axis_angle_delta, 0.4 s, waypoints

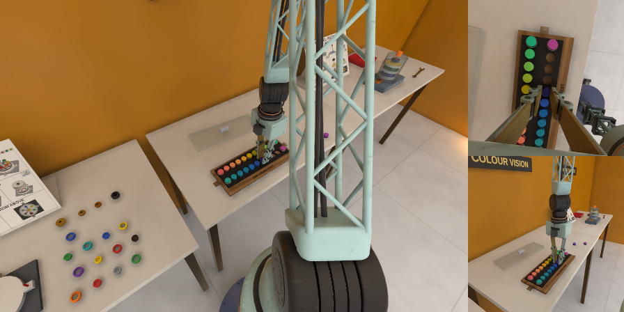R 481 -307 912, -1 0 -100, -100 0 1, 23. Camera 43 165 1645, 53 -38 -76, -58 -81 0

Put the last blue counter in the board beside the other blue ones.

position: 0.0 0.0 -0.5; rotation: -0.58 -0.82 0.00 0.6; gripper: 3.8
